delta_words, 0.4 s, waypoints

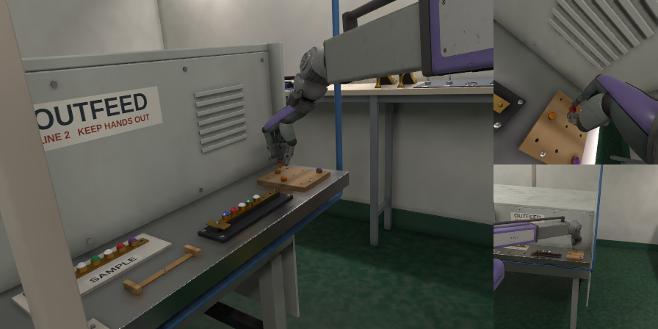R 59 241 850, 4 100 -2, -78 4 62, 0, tips 15 38 122, 15 65 123, 6 35 83, -8 31 75, -18 32 68. Base. Camera 294, -3 28 96, 100 9 0

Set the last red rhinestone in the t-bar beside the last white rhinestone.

R left 28 up 1 near 90 tipnear 1 tipright 1 open 1t500502500i500499500m500500500r500500499l500500501 B500500500
